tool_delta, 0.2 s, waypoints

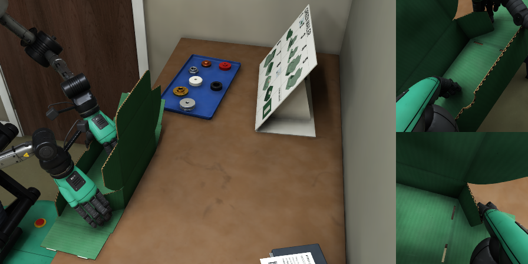R -300 839 752, -24 90 37, 78 40 -48, 96, tips 14 -35 107, 21 129 108, 5 131 107, -12 130 105, -30 124 84. L -282 852 927, -10 99 8, -80 -13 59, 96, tips 15 14 122, 21 -106 123, 4 -109 124, -12 -109 121, -28 -106 101. Base. Camera 1656, 0 64 77, 100 0 0

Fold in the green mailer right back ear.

R500501501t502504503i501499499m498497503r500500500l500500499 L500499501499500500500t500501499i500498499m500499500r500499500l500498499 B500500500
